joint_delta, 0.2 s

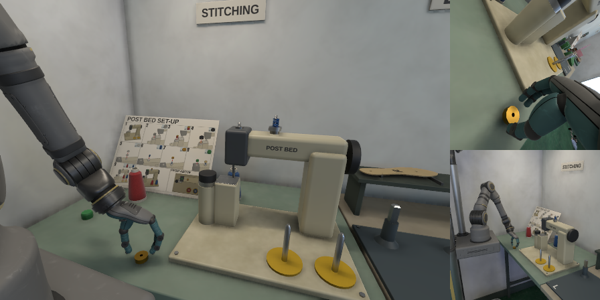R joints -61 38 -24 130 -35 36 132, 331 73 33, -12 -6 -99, 44 -90 0, 39, tips 12 14 105, 20 65 106, 6 65 105. Torso joints 574. Base. Camera 33 -222 367, 91 32 -27, 34 -94 2

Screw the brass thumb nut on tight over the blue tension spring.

R501527504492502484510501t500500500i500500500m500500500 B500500500
